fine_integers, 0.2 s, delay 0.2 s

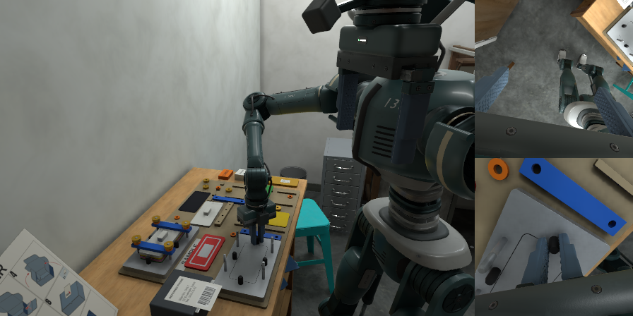R 361 -155 39, 0 1 -100, -96 -29 0, 15. L 331 301 525, 0 0 -100, 0 -100 0, 110. Base. Camera 549 627 649, -16 -91 -39, -98 18 -3
36128,-15550,3893,-25150,18713,170,1477,33114,30149,52488,31411,18,9,11000,0,0,0

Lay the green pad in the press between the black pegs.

36129,-15538,4165,-25150,18712,170,2711,33115,30135,52511,31415,14,12,11000,-8,-5,-2
